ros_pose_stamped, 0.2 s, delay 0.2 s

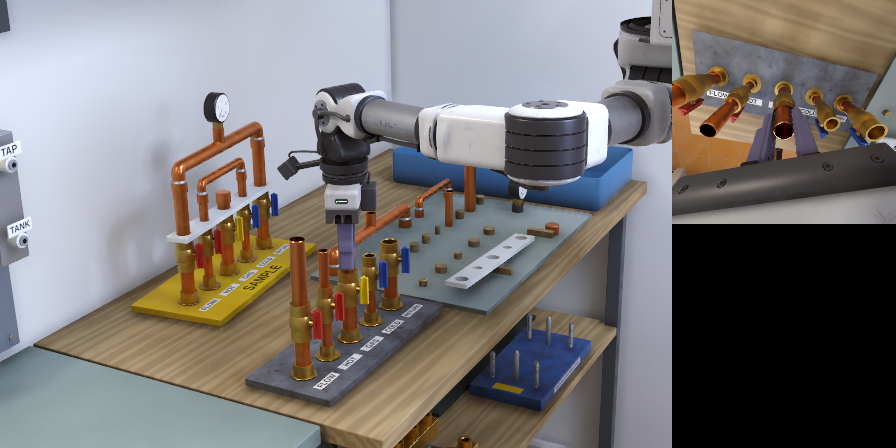R 623 238 146, 0 0 -100, 43 -90 0, 21. Base. Camera -157 1541 756, 49 -80 -34, -86 -51 -4
pose: {position: {x: 0.6231, y: 0.2384, z: 0.1457}, orientation: {x: 0.976, y: 0.219, z: 0.001, w: 0.000}}
gripper: {position: 0.0211}
base: {forward: 0.0000, left: 0.0000, turn_left: 0.000}

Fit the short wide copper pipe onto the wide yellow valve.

pose: {position: {x: 0.6231, y: 0.2383, z: 0.1411}, orientation: {x: 0.976, y: 0.219, z: 0.001, w: 0.000}}
gripper: {position: 0.0351}
